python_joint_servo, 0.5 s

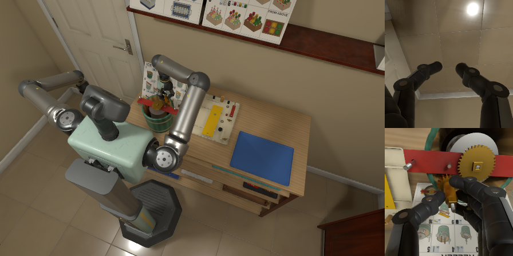R joints 118 7 -112 88 -71 29 72, 535 6 287, -1 2 -100, -15 99 3, 13, tips 0 -14 144, 23 9 145, 0 17 147, -23 10 145. L joints 97 79 -124 94 -63 -1 95, 420 546 52, 1 1 -100, -99 15 -1, 19, tips 0 19 145, 23 -102 129, 0 -17 147, -23 -103 129. Torso joints 840. Base. Camera -236 -436 1327, 50 17 -85, 36 -93 3
right.servo_j([2.058, 0.127, -1.953, 1.538, -1.243, 0.505, 1.260])
right.gripper.move(0.013)
right.move_thumb(0.000, -0.014, 0.144)
right.move_index(0.023, 0.009, 0.145)
right.move_middle(0.000, 0.017, 0.147)
right.move_ring(-0.023, 0.010, 0.145)
left.servo_j([1.700, 1.382, -2.156, 1.634, -1.105, -0.017, 1.661])
left.gripper.move(0.019)
left.move_thumb(0.000, 0.019, 0.145)
left.move_index(0.023, -0.102, 0.129)
left.move_middle(0.000, -0.017, 0.147)
left.move_ring(-0.023, -0.103, 0.129)
torso.move(0.840)
base.move(0.000, 0.000, 0.000)

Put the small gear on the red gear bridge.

right.servo_j([2.057, 0.121, -1.940, 1.549, -1.244, 0.493, 1.287])
right.gripper.move(0.000)
right.move_thumb(0.000, -0.007, 0.141)
right.move_index(0.023, 0.010, 0.145)
right.move_middle(0.000, 0.004, 0.142)
left.move_index(0.023, -0.102, 0.130)
left.move_middle(0.000, -0.018, 0.147)
left.move_ring(-0.023, -0.103, 0.128)
